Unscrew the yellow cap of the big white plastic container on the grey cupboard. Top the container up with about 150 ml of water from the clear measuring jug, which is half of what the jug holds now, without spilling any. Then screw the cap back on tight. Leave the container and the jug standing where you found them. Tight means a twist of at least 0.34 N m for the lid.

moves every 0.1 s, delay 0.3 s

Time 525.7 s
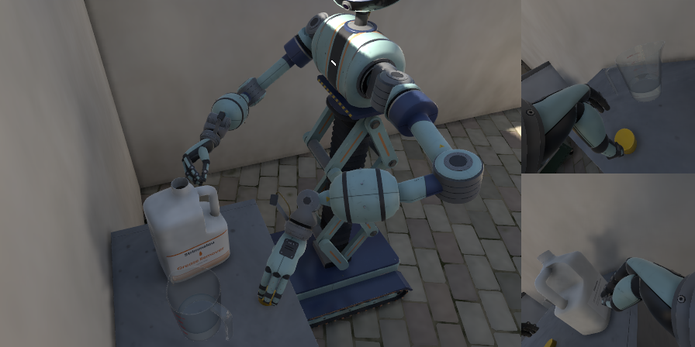C542 R454692455531535411405500467000t514541624i521551625m504549625r488551622e491692583 L502702376469595492528517595066t515495624i521416625m504412625r488411622e608639400

L498495493496482528500t500489500i500505500m500511500r500511500
L498495493496482528500t500491500i500504500m500505500r500505500
R503499500 L498496493496482527500t500498500i500502500m500505500r500505500
L497497495497486521500t500498500
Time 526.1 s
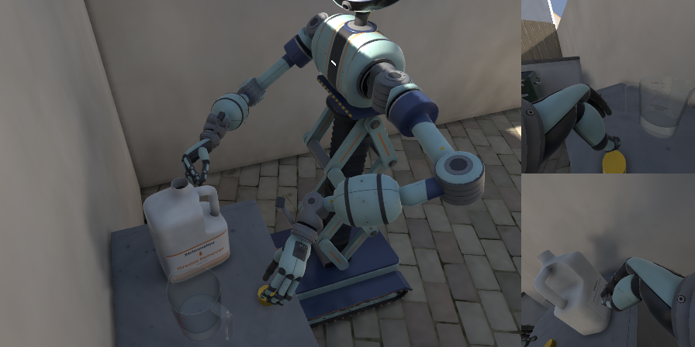C542 R454692455531535411405500467000t514541624i521551625m504549625r488551622e491692583 L500699371438574474491526596039t515482624i521429625m504426625r488425622e608641400

L497497498499492513500i500502500m500501500e479517500
L500497498499495508500t500493499i500505499m500501500e488520501
L501499499499496506500t500498500i501500500e490523502
L500498499499496505500t500497500i500501500m500502500e490526503
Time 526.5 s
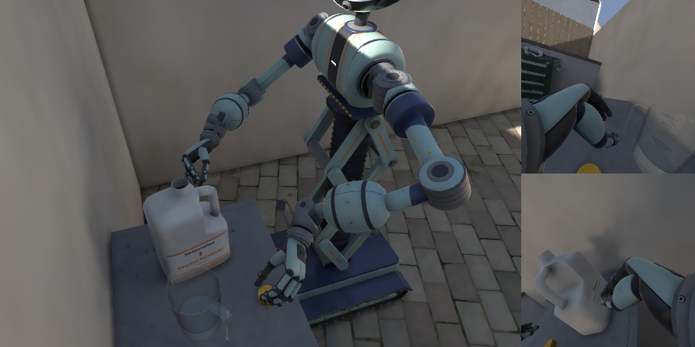C542 R454692455531535411405500467000t514541624i521551625m504549625r488551622e491692583 L497697368425551458465522591032t515478624i521431625m505430625r488429622e601645400

L501499499499496505500t500502500i500497500m499500500e491524503
L500499499499497505500t500501500e491525504
L500498499499497506500e491526505
L501499499499496506500e490528506
